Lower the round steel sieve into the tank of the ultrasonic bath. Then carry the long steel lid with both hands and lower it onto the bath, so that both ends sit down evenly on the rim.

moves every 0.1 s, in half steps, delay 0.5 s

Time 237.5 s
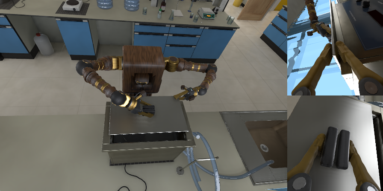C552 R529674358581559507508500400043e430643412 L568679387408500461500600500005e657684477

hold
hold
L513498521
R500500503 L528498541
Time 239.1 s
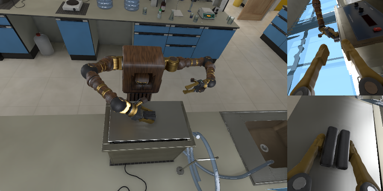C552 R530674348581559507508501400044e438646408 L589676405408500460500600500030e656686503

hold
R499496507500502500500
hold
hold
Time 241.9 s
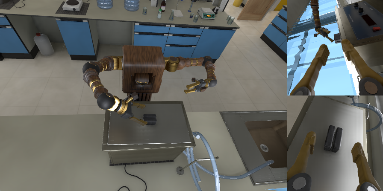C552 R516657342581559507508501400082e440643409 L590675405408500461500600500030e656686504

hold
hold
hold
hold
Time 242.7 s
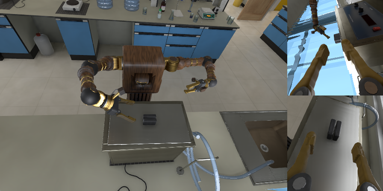C552 R504650342581559507508501400082e438642411 L590675405408500461500600500030e656686504

hold
hold
hold
hold
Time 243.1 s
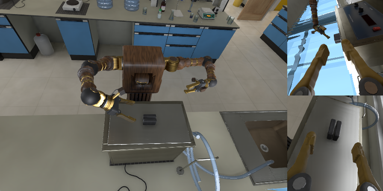C552 R504650342581559507509501400082e438642411 L590675405408500461500600500030e656686504

hold
hold
hold
hold
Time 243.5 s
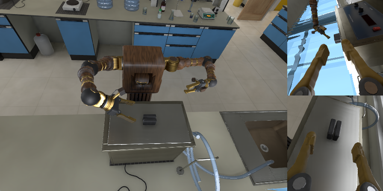C552 R504651341581559507509501400082e438642411 L590675405408500461500600500030e656686504

hold
hold
hold
hold
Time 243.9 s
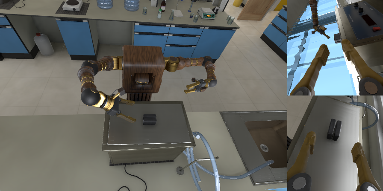C552 R504651341581559507509501400082e438642411 L590675405408500461500600500030e656686504

hold
hold
hold
hold
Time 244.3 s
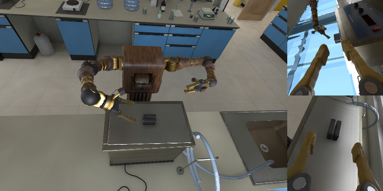C552 R504651341581559507509501400082e438642411 L590675405408500461500600500030e656686504

hold
hold
hold
hold
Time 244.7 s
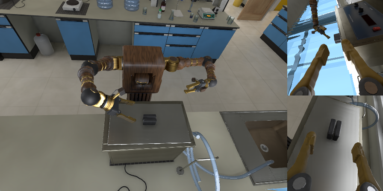C552 R504651341581559507509501400082e438642411 L590675405408500461500600500030e656686504

done
